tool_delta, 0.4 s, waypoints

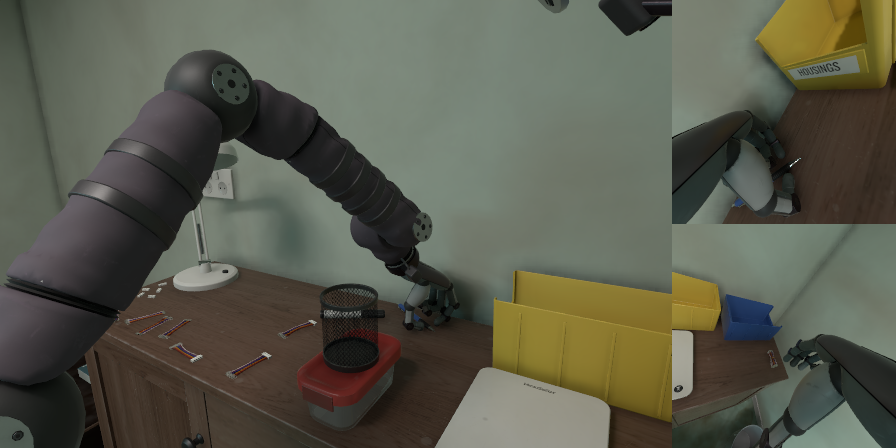R 258 110 178, 0 100 0, 98 0 18, 114, tips 15 -24 137, 21 109 141, 4 109 141, -13 110 136, -28 111 118. L 165 401 732, -3 100 6, -93 0 -38, 11, tips 15 -23 122, 16 -62 123, 7 -35 80, -9 -32 70, -22 -32 63. Camera 1198, -1 24 97, 100 4 0

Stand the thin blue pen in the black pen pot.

R500500500500500500500 L500500501500500500501t500500500i500500500m500500501r500500501l500500501
